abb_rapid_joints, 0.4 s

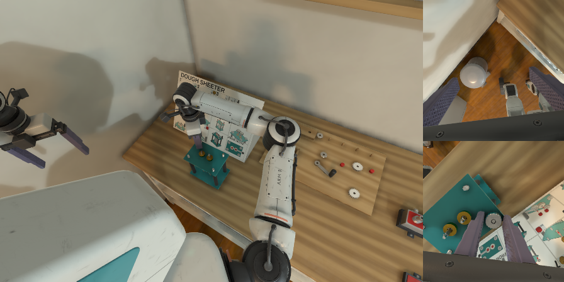R joints 95 36 -87 84 -87 96 -34, 525 -201 176, 0 0 -100, 99 -14 0, 34. L joints 131 31 -114 73 123 -99 37, 509 222 348, 0 0 -100, 0 -100 0, 128. Torso joints 392. Base. Camera 44 -180 890, 54 -8 -84, -30 -95 -10
T_ROB_R: MoveAbsJ [95.0,36.3,-87.0,83.9,-86.6,96.4,-34.2], vmax, fine, tool0;
T_ROB_R: g_MoveTo 34.1;
T_ROB_L: MoveAbsJ [130.5,31.3,-114.1,73.1,122.6,-99.2,37.1], vmax, fine, tool0;
T_ROB_L: g_MoveTo 128.0;
Set_torso [391.9];
Set_base [0.0,0.0,0.0];

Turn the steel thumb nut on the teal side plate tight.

T_ROB_R: MoveAbsJ [94.7,36.4,-86.5,84.0,-87.0,96.5,-85.0], vmax, fine, tool0;
Set_base [-0.1,0.0,0.0];
